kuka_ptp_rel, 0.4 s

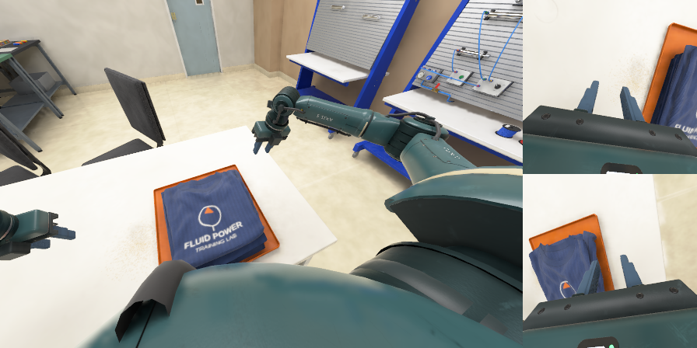R joints 68 52 -69 94 -105 73 40, 554 -250 185, 31 20 -93, 0 -98 -21, 38. L joints 83 71 -93 112 -109 69 46, 471 335 170, 32 1 -95, 1 -100 0, 39. Torso joints 402. Base. Camera 102 -34 581, 62 -30 -72, -43 -90 0

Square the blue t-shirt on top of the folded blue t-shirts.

R: PTP_REL {A1 -0.75, A2 0.46, A3 0.43, A4 -2.60, A5 1.86, A6 -0.84, A7 -3.24}
L: PTP_REL {A1 -0.63, A2 -6.79, A3 0.84, A4 -0.29, A5 -2.21, A6 1.87, A7 6.61}
